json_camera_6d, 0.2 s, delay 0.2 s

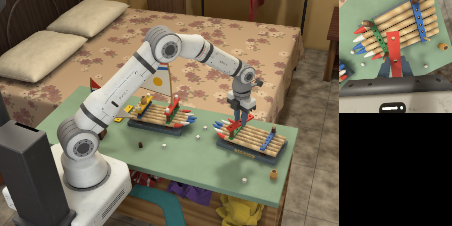R 283 31 1618, 6 80 59, 62 43 -66, 25. Camera 1154, -6 -80 -59
{"arm": {"position": [0.283, 0.031, 1.618], "rotation": [0.783, -0.409, 0.468, 0.618, 0.434, -0.655], "gripper": 0.025}}

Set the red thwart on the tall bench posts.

{"arm": {"position": [0.282, -0.002, 1.666], "rotation": [0.564, -0.522, 0.640, 0.824, 0.299, -0.481], "gripper": 0.000}}
